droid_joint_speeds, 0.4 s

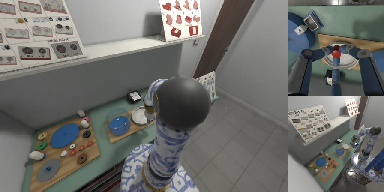R joints 27 -2 6 144 -14 29 -70, 325 -136 1014, 11 -18 -98, 49 86 -10, 16, tips 0 -15 146, 14 9 146, -15 9 146. Torso joints 593. Base. Camera 11 110 1622, 63 -36 -69, -50 -87 0

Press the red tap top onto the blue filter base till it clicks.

[0.37, 0.21, -0.43, -0.32, 0.32, 0.00, -1.07, 0.99, 0.000, 0.000, 0.000, 0.000, 0.000, 0.000, 0.000, 0.000, 0.000, 0.000, 0.000, 0.000, 0.000]
